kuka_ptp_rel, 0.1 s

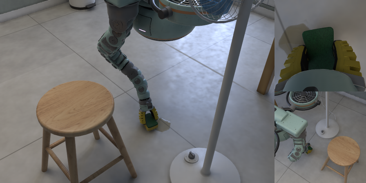R joints -119 -13 -19 24 -66 -12 -122, 177 108 43, 13 48 -87, 97 -23 1, 50. Torso joints 7. Camera 948 930 1204, -49 -58 -65, -76 65 -1

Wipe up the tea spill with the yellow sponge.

GRIP(47.5)
